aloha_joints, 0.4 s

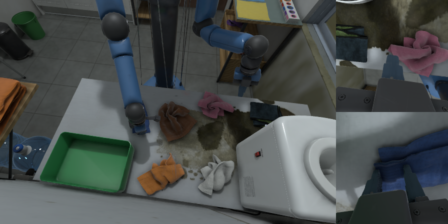R joints -23 39 23 0 -66 89, 546 -20 766, -6 -3 -100, -91 -40 7, 42. L joints 35 -4 121 -2 -102 -46, 374 432 953, 18 17 -97, -15 -97 -20, 0. Torso joints 763. Base. Camera 823 145 1540, -45 -5 -89, -14 99 2
[0.607, -0.077, 2.105, -0.042, -1.777, -0.794, 0.00, -0.397, 0.681, 0.409, -0.001, -1.157, 1.554, 0.45, 0.763, 0.000, 0.000, 0.000]

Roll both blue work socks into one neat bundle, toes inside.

[0.606, -0.076, 2.105, -0.042, -1.779, -0.793, 0.00, -0.401, 0.650, 0.464, -0.009, -1.183, 1.560, 0.34, 0.762, 0.000, 0.000, 0.000]
